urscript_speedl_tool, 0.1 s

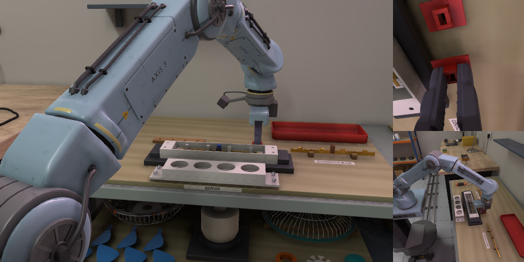R 151 316 887, -1 100 -1, 16 1 99, 11. Base. Camera 367, 0 32 95, 100 1 0

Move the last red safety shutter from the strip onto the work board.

speedl(in_tool([-0.002, 0.007, 0.059, 0.00, 0.00, 0.00]), a=5)
rq_move(255)
set_base([0.000, 0.000, 0.00])
